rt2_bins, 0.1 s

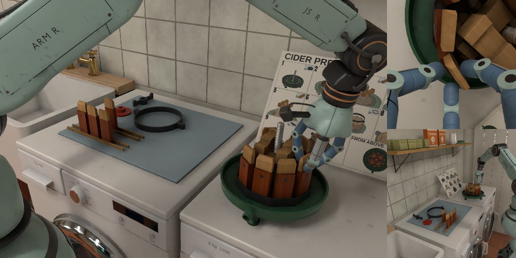R 455 -387 150, 6 18 -98, 98 20 10, 20, tips 0 -17 146, 17 10 147, -15 8 146. Base. Camera -161 -502 523, 74 49 -46, 55 -83 1

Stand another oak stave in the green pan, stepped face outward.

0 128 128 128 128 128 128 216 128 128 128 128 128 128 128 128 128 128 128 128
